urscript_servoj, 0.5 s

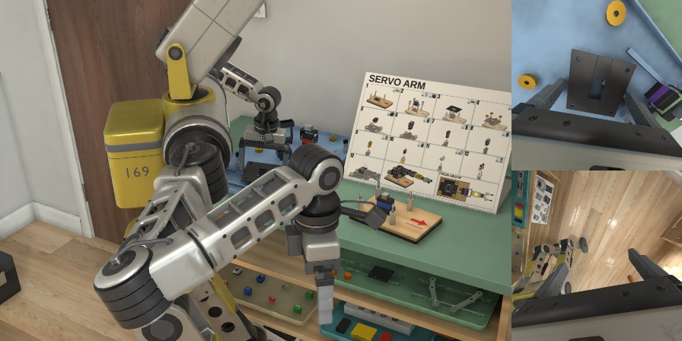R joints 97 110 -74 134 -76 108 -155, 220 -409 249, 0 0 -100, 0 -100 0, 110. L joints 74 104 -107 126 -105 68 -80, 207 432 29, -11 2 -99, -96 24 12, 110. Torso joints 415. Base. Camera 90 -1194 876, 5 88 -46, 99 -9 -6
servoj([1.7017, 1.9217, -1.2921, 2.3309, -1.3190, 1.8901, -2.6978]) # right
rq_move(0) # right
servoj([1.2920, 1.8206, -1.8663, 2.1938, -1.8390, 1.1914, -1.3920]) # left
rq_move(0) # left
set_torso([0.415])
set_base([0.000, 0.000, 0.0000])

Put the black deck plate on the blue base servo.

servoj([1.7016, 1.9208, -1.2921, 2.3309, -1.3189, 1.8902, -2.6971]) # right
servoj([1.2817, 1.8105, -1.8787, 2.1853, -1.8510, 1.1707, -1.3846]) # left
set_base([0.000, 0.000, 0.0001])
